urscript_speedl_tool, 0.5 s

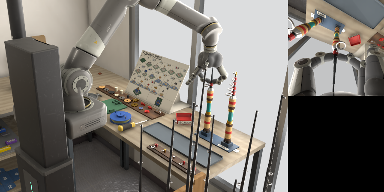R 328 566 1493, 15 97 21, -88 3 48, 9, tips 0 -18 158, 30 106 172, 0 14 160, -30 100 175. Base. Camera 856, 1 39 92, 100 -1 0

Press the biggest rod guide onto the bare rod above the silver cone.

speedl(in_tool([0.004, 0.000, 0.027, 0.00, 0.00, -0.02]), a=5)
rq_move(255)
set_thumb([0.000, 0.016, -0.010])
set_index([0.000, -0.002, 0.002])
set_middle([0.000, -0.024, -0.018])
set_ring([0.000, -0.012, 0.004])
set_base([0.000, 0.000, 0.000])
